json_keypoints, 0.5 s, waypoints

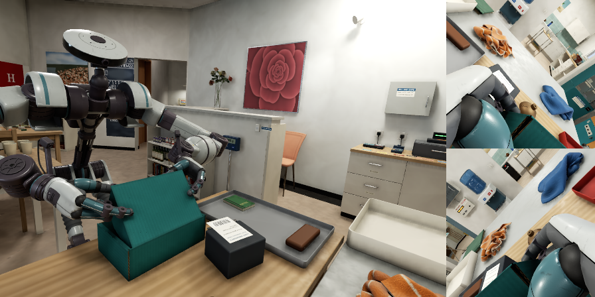R 728 -179 976, 31 92 -24, 92 -35 -16, 51, tips 21 9 153, 22 106 154, 8 54 93. L 727 -7 973, 35 -90 -24, -90 -40 16, 50, tips 22 -9 153, 22 -105 155, 8 -54 92. Camera 1272 -435 1238, -64 74 -20, 74 67 7
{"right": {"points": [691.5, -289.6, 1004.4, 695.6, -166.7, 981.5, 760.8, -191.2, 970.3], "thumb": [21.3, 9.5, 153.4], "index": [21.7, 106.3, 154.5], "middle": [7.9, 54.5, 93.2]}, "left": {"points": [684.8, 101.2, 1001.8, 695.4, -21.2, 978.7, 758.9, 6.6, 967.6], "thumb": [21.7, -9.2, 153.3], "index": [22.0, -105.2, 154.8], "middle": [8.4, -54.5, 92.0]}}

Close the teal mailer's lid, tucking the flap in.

{"right": {"points": [690.2, -283.1, 1013.6, 683.1, -175.2, 950.9, 751.1, -192.1, 953.3], "thumb": [21.8, 9.8, 153.5], "index": [21.2, 105.4, 154.5], "middle": [8.7, 54.5, 93.3]}, "left": {"points": [682.8, 94.8, 1011.1, 681.8, -13.0, 947.9, 748.1, 6.6, 951.4], "thumb": [21.1, -9.3, 153.2], "index": [21.5, -105.3, 154.8], "middle": [9.2, -54.2, 86.1]}}
